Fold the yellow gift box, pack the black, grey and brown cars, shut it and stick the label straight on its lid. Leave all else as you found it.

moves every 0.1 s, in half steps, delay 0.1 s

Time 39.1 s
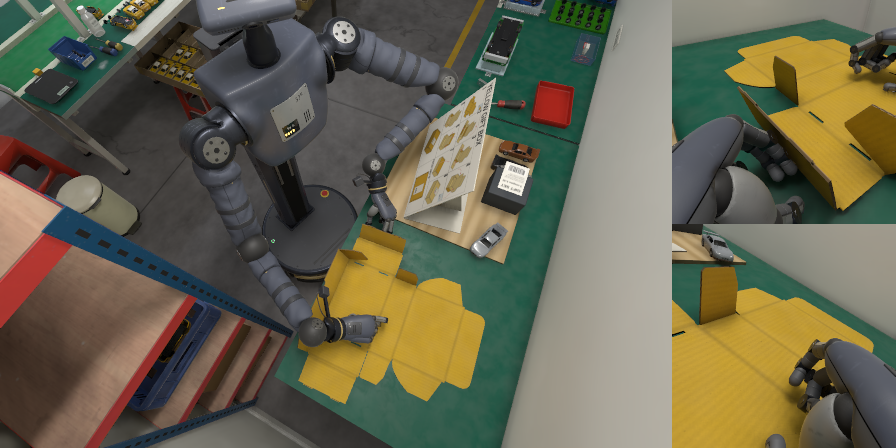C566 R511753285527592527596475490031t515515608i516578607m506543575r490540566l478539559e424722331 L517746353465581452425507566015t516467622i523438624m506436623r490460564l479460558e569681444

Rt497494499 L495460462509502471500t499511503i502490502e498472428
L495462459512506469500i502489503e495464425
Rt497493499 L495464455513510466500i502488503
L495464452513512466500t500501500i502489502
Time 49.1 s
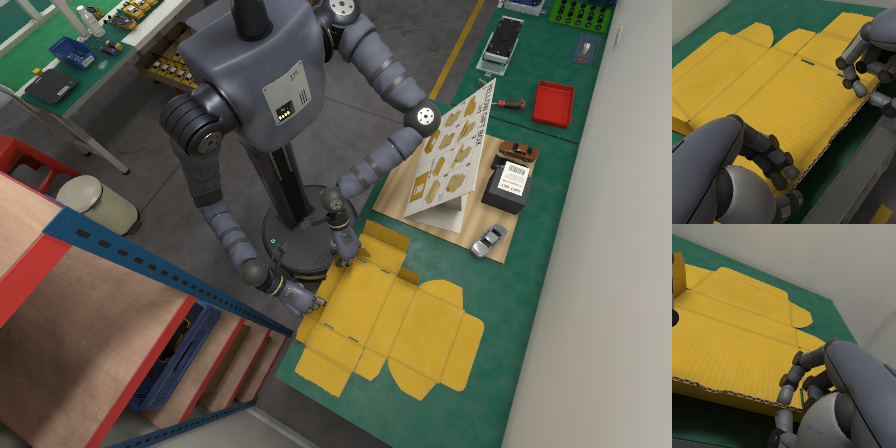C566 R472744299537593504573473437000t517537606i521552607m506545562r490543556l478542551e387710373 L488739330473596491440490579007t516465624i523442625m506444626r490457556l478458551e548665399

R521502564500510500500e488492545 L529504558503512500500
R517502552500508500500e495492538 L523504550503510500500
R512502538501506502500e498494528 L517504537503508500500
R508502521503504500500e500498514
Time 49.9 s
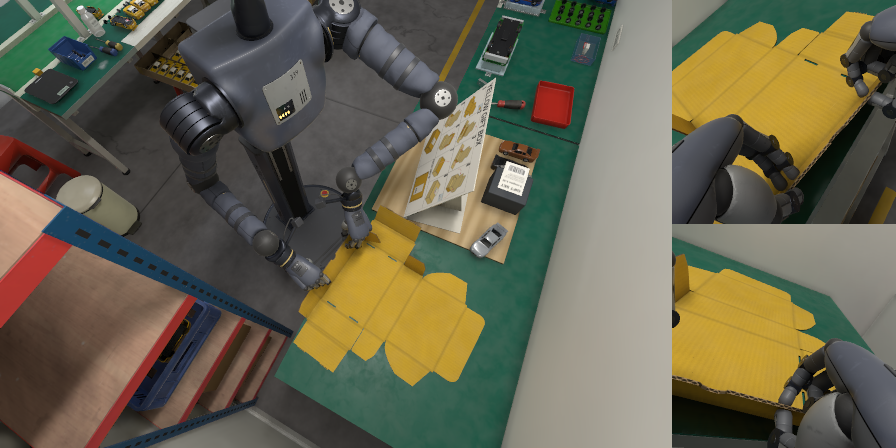C566 R477743314538592500566473430000t517536606i519552608m506545562r490543556l478542551e383707384 L495739343473596494448491585006t517464624i523442625m506444625r490457556l478458551e557661410

R500500500500500500500 L500500500500500500500
hold
hold
hold
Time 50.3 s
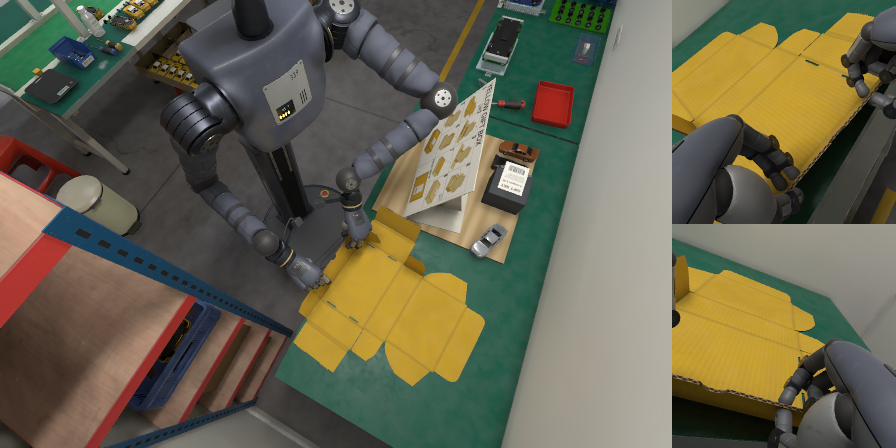C566 R477743314538592500566472431000t518537606i519552608m506545562r490543556l478542551e383707384 L495739343473596494448491585005t517463624i523442625m506444625r490457556l478458551e557662410

R500500500500500500500 L500500500500500500500
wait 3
Rt502505497i501495497 Lt499491497i500505498m500504498
Rt501502499i500498499 Lt500497499i500502499m500502499
Rt500499500i500501500 Lt500501500i500499500m500499500
Rt500498500i500502500 Lt500502500i499498500m500498500
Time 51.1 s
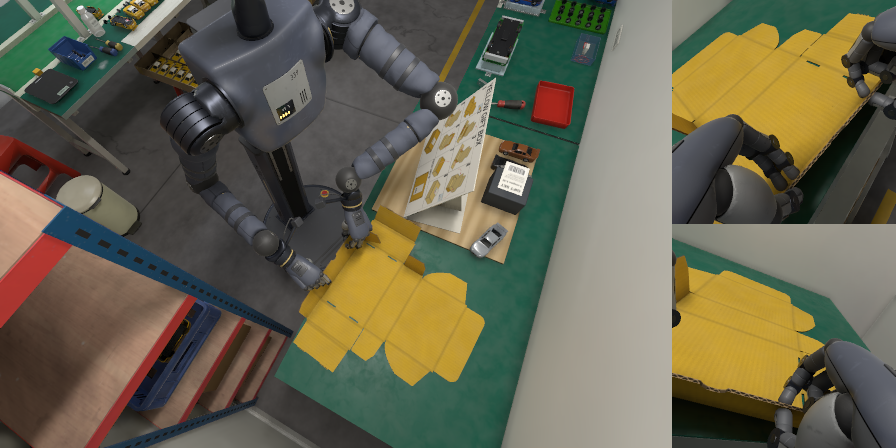C566 R477743314538592500566472431000t518537606i519552608m506545562r490543556l478542551e383707384 L495739343474596493447492585005t517463623i523442625m506444625r490457556l478458551e557662410

Rt500496501i500503500 Lt500503500i499497500m500496500
Rt500496501i499505500 Lt500504500i500496500m500495500
Rt499489500i498513499m500499505r500498503l500499501 Lt499512500i500488500m500487500r500501502l500501501
Rt499483500i498520499m500499506r500498506l501498505 Lt499520501i501482500m500481501r500502506l501502505
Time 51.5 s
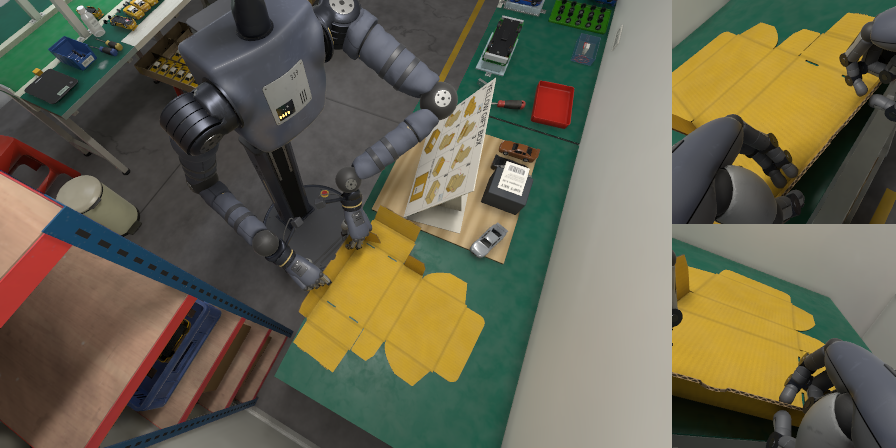C566 R477743314538592500566472431002t517533606i519556608m506545562r490543556l478542551e383707384 L495739343473596494448491585012t517466624i523438625m506441625r490457556l478458551e557662410

Rt498484502i498519500m500500506r500498506l500499504 Lt498518501i501483500m500481501r500502504l500501504
Rt499492501m500500506r500500503l501498504 Lm500488500r500503504l500501503
Rm500500503r500500502l501498503 Lr500502504l501502503
Rt500500499m500500504r500500502l501499503
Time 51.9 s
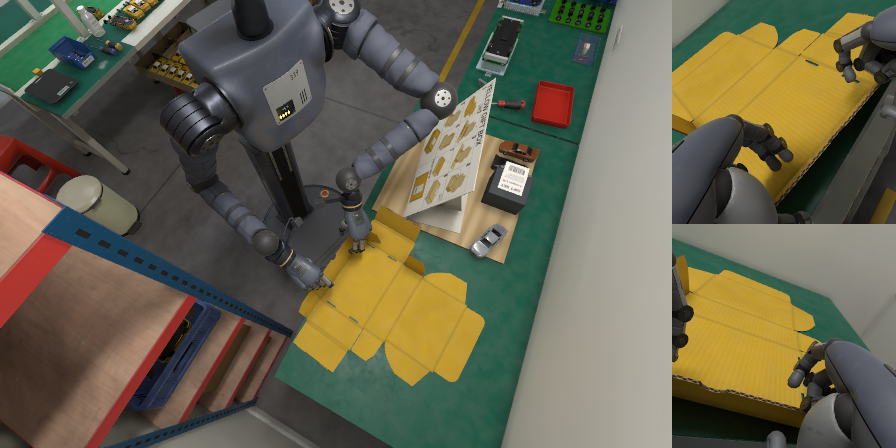C566 R477743314538592500566472431029t516516608i516577608m506544569r490540562l478540555e383707384 L495739343473596494448491585051t515486625i524420625m506420626r490459561l478460555e557662410

Rm500500505 Ll501501503
Rr500500502 Lr500499502
Rm500500506r500500502l500500501 L500500500
Rm500501507r500500502l500500501 L497492502504502502500l500499501
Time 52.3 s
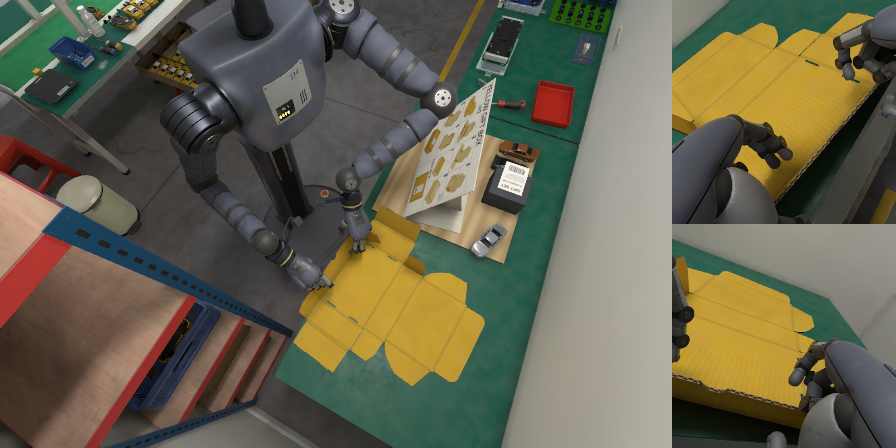C566 R477742314538592500566472431029t516516607i516578608m506543571r490540564l479539558e383707384 L495739343473596494448491585054t515487625i524419625m506419625r490461565l479462558e557662410

Rm499501507 L495482506
R495508489502502503500m499501507e490498483 L499472496498504497500
R486512478501502504500e480496468 L506464481491506491500
R481514470498504504500e482496471 L516464461486508488500
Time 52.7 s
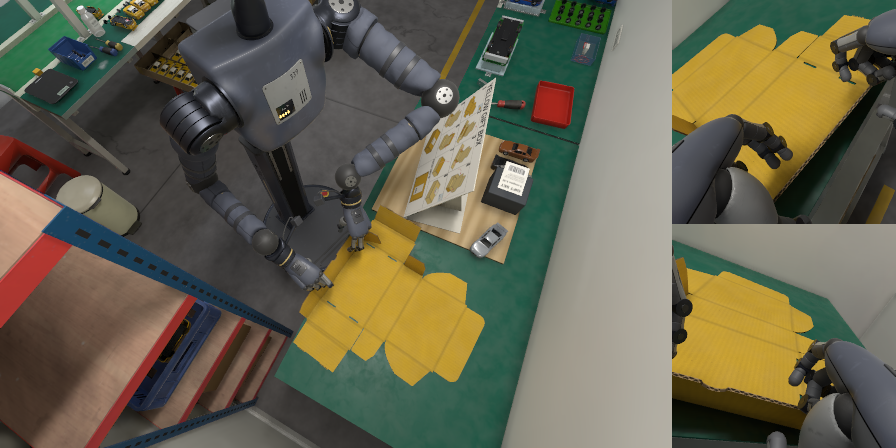C566 R476742314538593499566472430029t516516607i516578608m506543574r490540566l478539559e382707383 L494735344474596494449491586054t515487625i524419625m506419625r490460566l479461559e558659410

R477512465498506504500e490498483 L524472451484508484500
R474502464495510506500m500500499e499500496 L532480445480508482500
R473502465493512507500m500500496e500500497 L536492444480510482500
R474502467491514509500m500500496e499500496 L536508447484508484500
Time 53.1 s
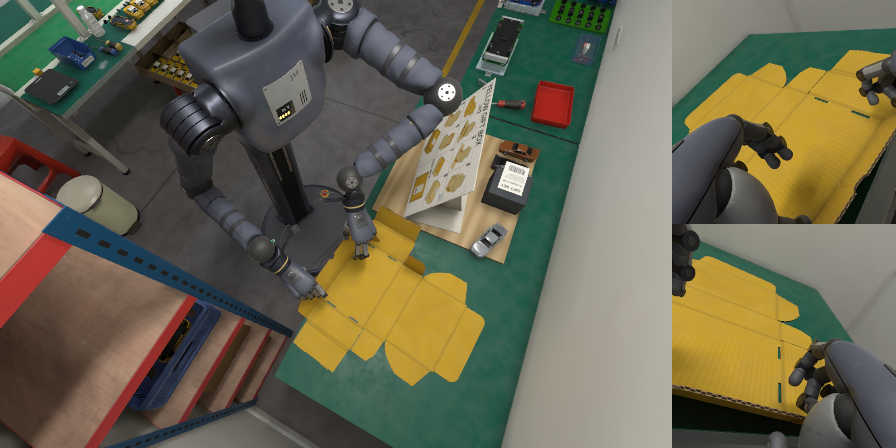C566 R471744306534594495564473428030t516516607i516578608m506544579r490540566l478539559e380706380 L500729333484597484454507589054t515487625i524419625m506419625r490460566l479461559e558655407

R474502464490514510500m500500497e504502499 L537526452486506488500
R474504464491514511500e507502503 L533548460493504493500
R474504467491514511500e504502499 L528564470496502498500
R477504472490514510500e499500496 L520568480
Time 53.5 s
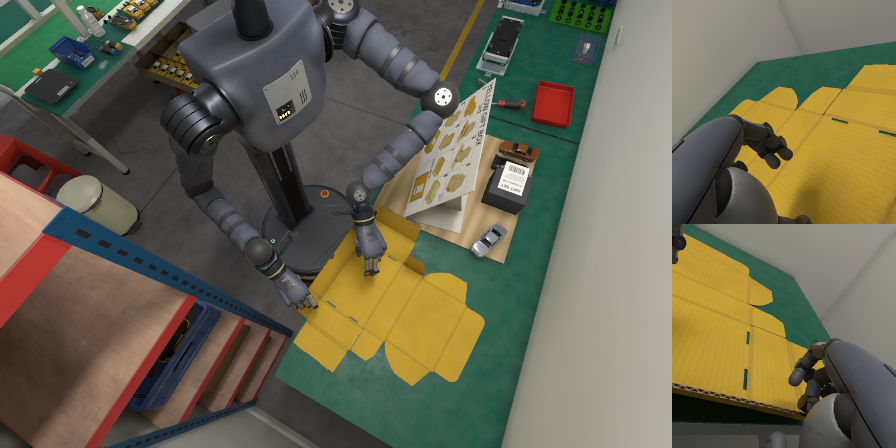C566 R465745298526596486558473423030t516516607i516578608m506544575r490540566l478539559e380707379 L508734322492597475460520590054t515487625i524419625m506419625r490460566l479461559e556658406

R480504475491512509500m501500500e497500492 L515566490e480558514
R481502477493510507500e503502498 L508552494e482552516
R485502479495510506500e503502498 L504538499
R491502487495508503500e500500497 L500520500
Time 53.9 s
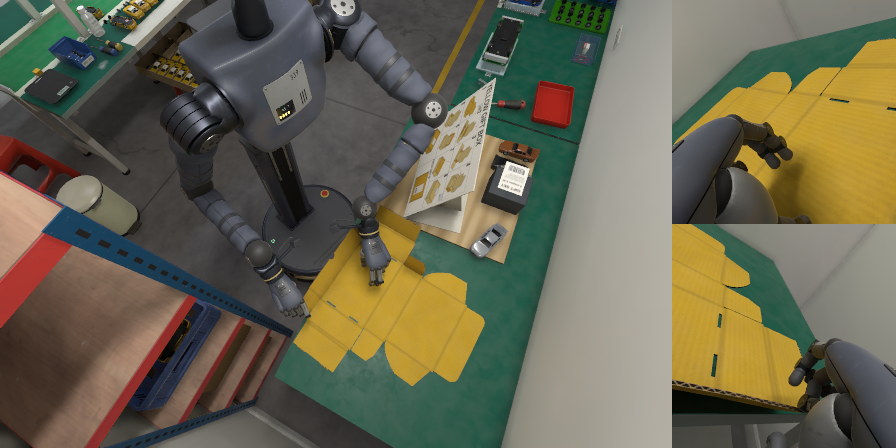C566 R460745292518596478552472420030t516516607i516578608m506544575r490540566l478539559e380707378 L511748319492596475460520590054t515487625i524419625m506419625r490460566l479461559e552669407

hold
Lt501501500
L502518499t501502500
hold
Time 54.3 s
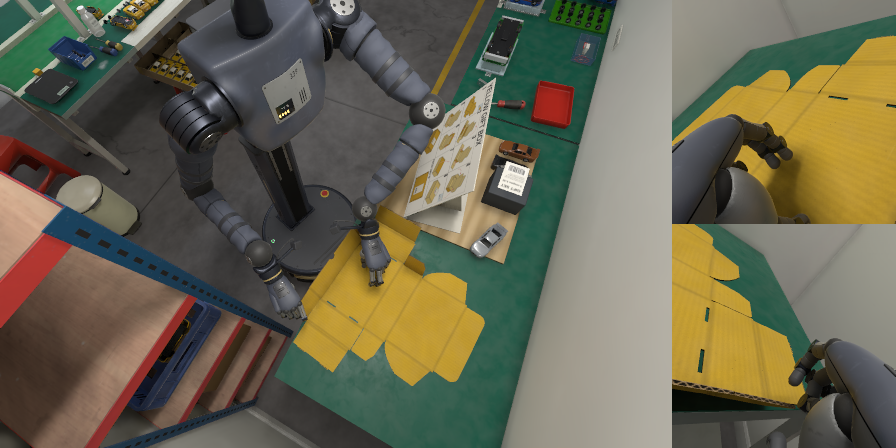C566 R458745291515596475550471419030t516516607i516578608m507544575r490540566l478539559e380707377 L511749319491596475460520590053t514486624i524419625m506419625r490460566l479461559e551669407

Lt501502501
R503502498
hold
R502502496 Lt501503501
hold
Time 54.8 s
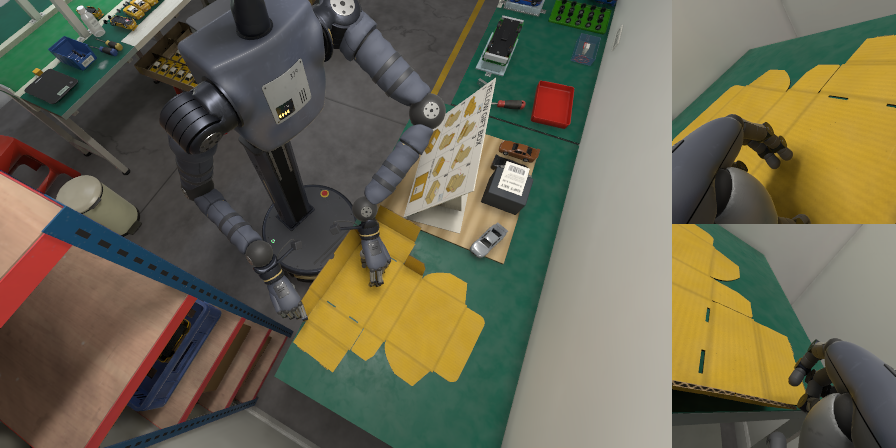C566 R458746291515596475550471419030t516516607i516578608m507544575r490540566l478539559e381707377 L511749319491596475460520590053t515487624i524419625m506419625r490460566l479461559e551669407

hold
hold
R512500482497500500500
R526496467495498496500 Lt502503501
R542488463495494493500
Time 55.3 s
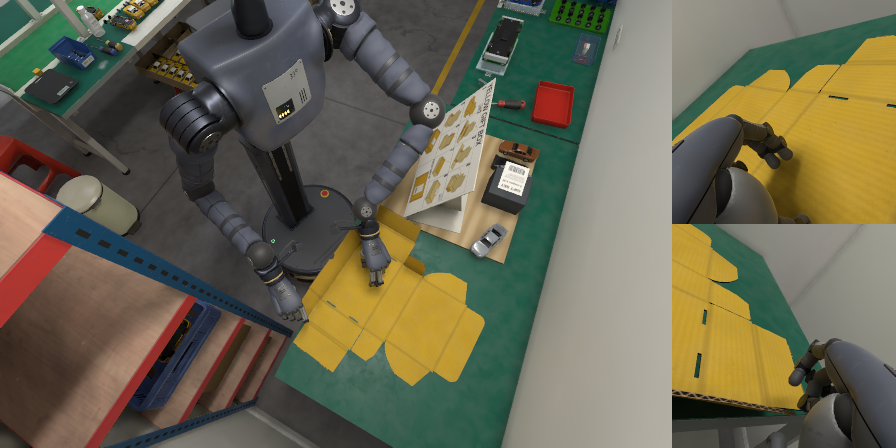C566 R460745288516595473550469419030t516516607i516578608m507544575r490540566l478539559e381707376 L511749319491596475461520590053t515487624i524419625m506419625r490460566l479461559e551669407

R558484464498488494500 Lt502504500
R569484473502482496500
R574488486508478497500
R573492502510474497500t501500500
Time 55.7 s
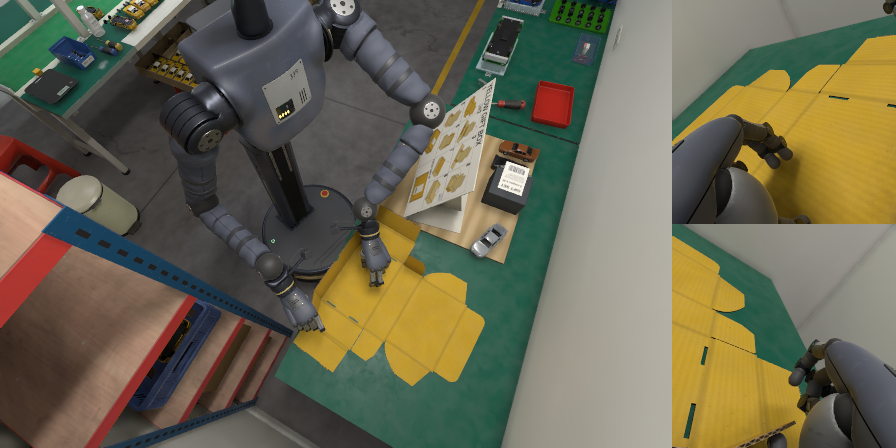C566 R471742282522594474556466424030t515516607i516578608m507544575r490540566l478539559e386709364 L511749318491596475461520590054t515487624i524419625m506419625r490460566l479461559e551669407

R565496515510472500500
R546498523510474503500
R531500527510478503500
R526502526508480501500t502500500 Lt501503501
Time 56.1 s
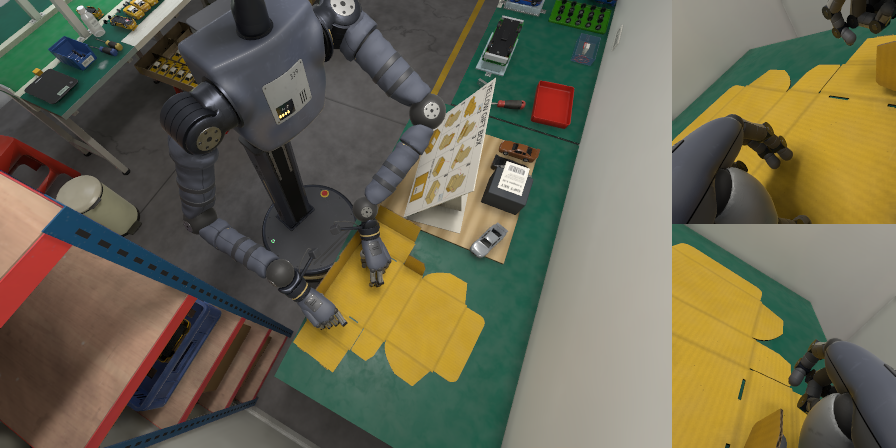C566 R485741286525596487571472435030t515516607i516578608m507544575r490540566l478539559e387707350 L511749318491596475461520590054t515488624i524419625m506419625r490460566l479461559e551669407

R525504529508480504500
R525506541509476506500
R524510557512470506500 Lt502504501
R513518562513470508500
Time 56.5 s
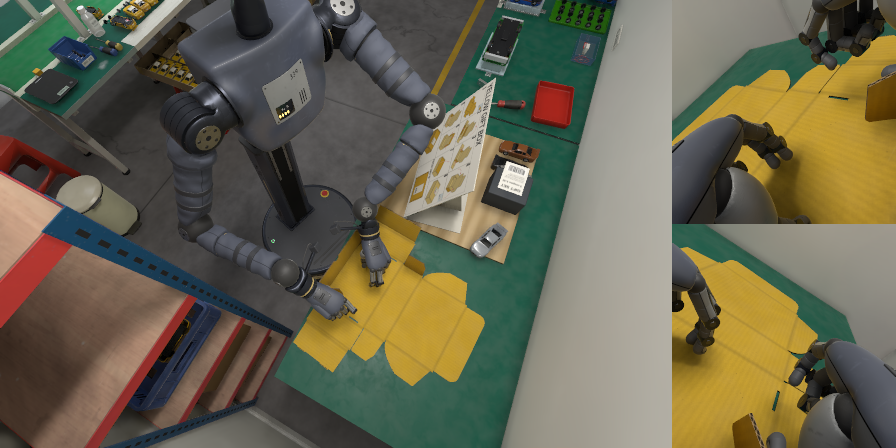C566 R491742295524597498583479448030t516516607i516578608m507544575r490540566l478539559e387704343 L511749318491596475461520590054t515488624i524419625m506419625r490460566l479461559e551669407

R502524558511472509500t501500499
R495524545509480509500
R493518527506490508500
R494498495501506504500
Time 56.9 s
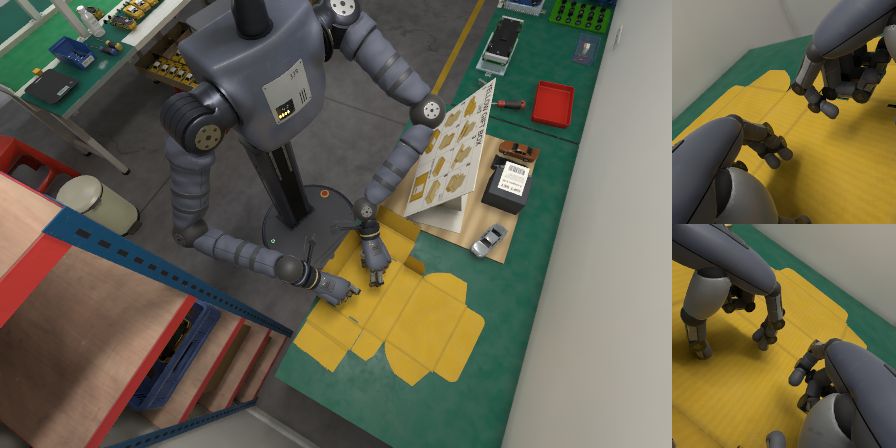C566 R491746307516598508592488462029t517517607i516578608m507544575r490540566l478539559e385702338 L511749318491596475461520590054t515488625i524419625m506419625r490460566l479461559e551669407

R499478461494522502500
R496468439492530503500t500499500
R491468425493534507500
R488478415497534512500t499499500
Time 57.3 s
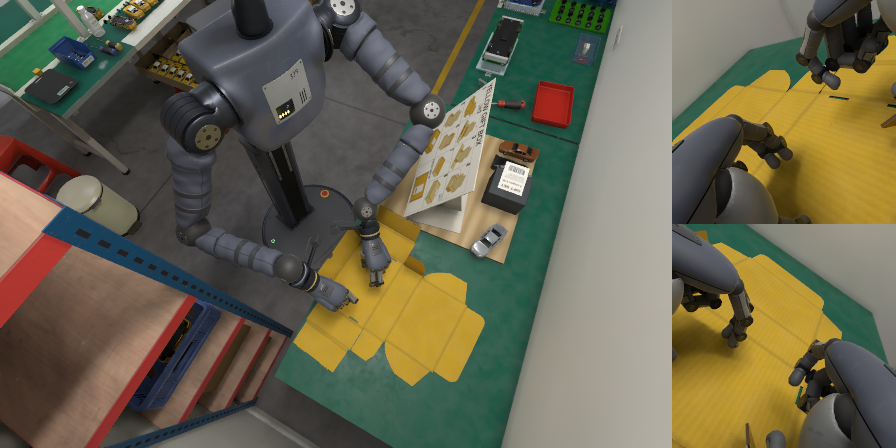C566 R489741298514599502585489448029t517517607i516578608m507544575r490540566l478539559e387703339 L511749318491596475461520590054t515487625i524419625m506419625r490460566l479461559e551669407

R488492408500534517500
R496508405504534519500
R507522407506532518500
R521532416509532516500
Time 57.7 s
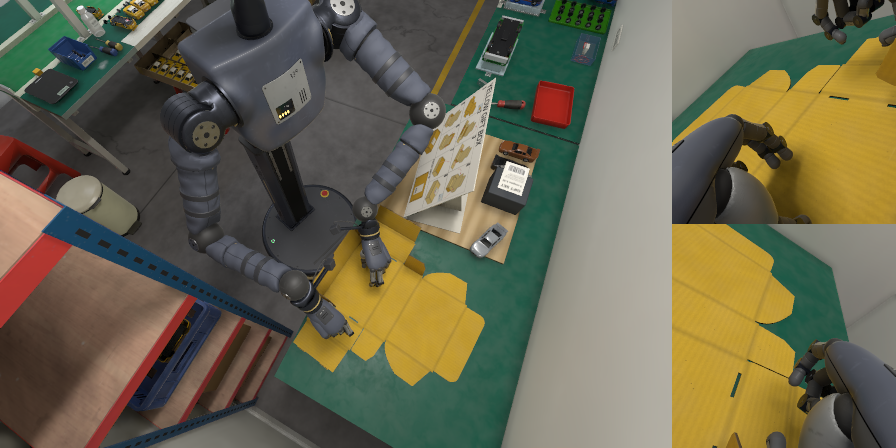C566 R486740279502600502569500428030t516516607i516578608m507544575r490540566l478539559e397704334 L511749318492596475461520590054t515487625i524419625m506419625r490460566l479461559e552669407

R536538430510532515500
R544540444511530512500
R545538456510526507500 Lt501505500
R528524477505516504500
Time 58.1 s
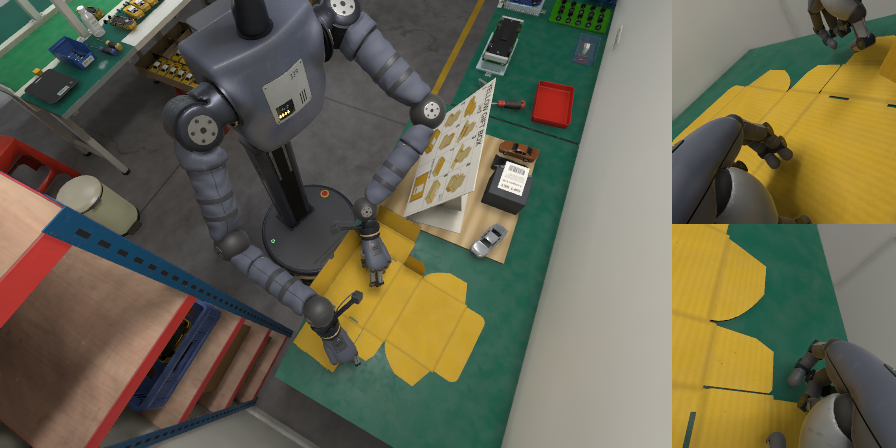C566 R493748265494599511550512414030t516516607i516578608m507544575r490540566l478539559e416702327 L511749318491597475461520590054t515488625i524419625m506419625r490460566l479461559e552669407

R510510493
hold
hold
R503516498 Lt501504501
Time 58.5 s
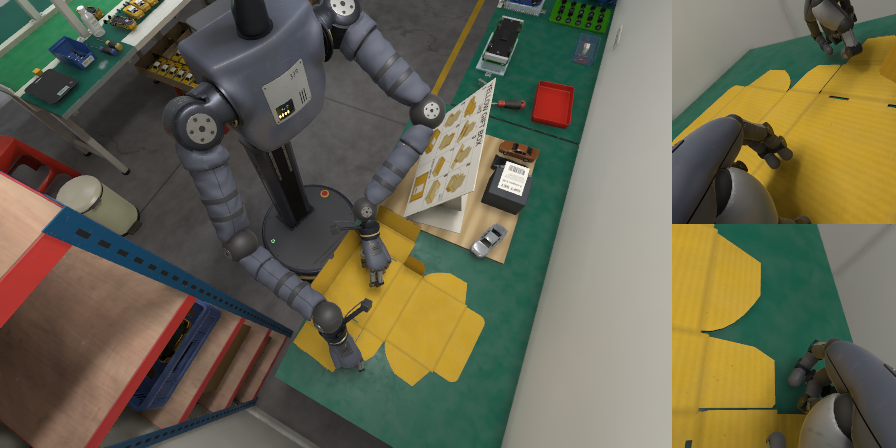C566 R495750263494599512546514412030t516516607i516578608m507544575r490540566l478539559e423701326 L511749318492596475461520590054t515488624i524419625m506419625r490460566l479461559e551669407

R502528496
R503526498
R502518499
R504510502
